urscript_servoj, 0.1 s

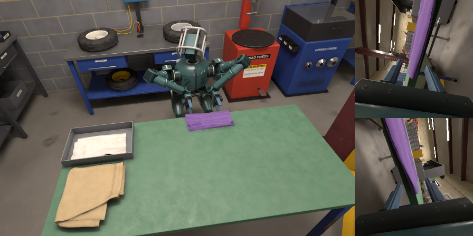R joints 128 26 -130 137 -164 95 39, 489 -114 827, 100 -3 0, 0 -2 100, 55. L joints 131 18 -134 134 -164 91 45, 497 85 818, 100 -4 1, 1 0 -100, 56. Torso joints 64. Base. Camera 1589 -351 1823, -72 9 -69, 17 98 -5
servoj([2.2422, 0.4467, -2.2681, 2.3932, -2.8638, 1.6619, 0.6809]) # right
rq_move(126) # right
servoj([2.2869, 0.3102, -2.3412, 2.3359, -2.8602, 1.5937, 0.7834]) # left
rq_move(126) # left
set_torso([0.064])
set_base([0.000, 0.000, 0.0000])

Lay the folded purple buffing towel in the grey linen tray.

servoj([2.2523, 0.4377, -2.2834, 2.3766, -2.8622, 1.6421, 0.6932]) # right
servoj([2.2963, 0.3011, -2.3553, 2.3188, -2.8582, 1.5724, 0.7955]) # left
